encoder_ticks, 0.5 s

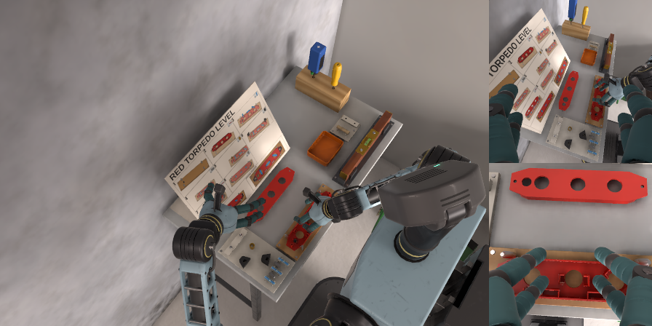R joints -5 40 -51 134 -4 -82 149, 327 -124 853, 47 4 -88, 6 -100 -1, 52, tips 19 -34 131, 19 34 131, -19 35 131, -19 -34 131. L joints 40 37 -17 122 -91 90 -103, 435 83 1181, 17 -76 -63, -96 -28 9, 112, tips 19 66 131, 19 -66 131, -19 -66 131, -19 66 131. Torso joints 769. Base. Camera 114 412 2204, 31 -37 -88, -80 -60 -3
1996,2507,1468,3576,2008,1109,3742,52,19,-34,131,19,34,131,-19,35,131,-19,-34,131,2507,2464,1860,3432,1011,3077,881,112,19,66,131,19,-66,131,-19,-66,131,-19,66,131,769,0,0,2048

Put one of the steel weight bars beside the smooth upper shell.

2078,2514,1411,3586,2106,1165,3553,53,19,-34,131,19,35,131,-19,34,131,-19,-34,131,2506,2464,1860,3432,1010,3077,880,112,19,66,131,19,-66,131,-19,-66,131,-19,66,131,769,0,0,2048
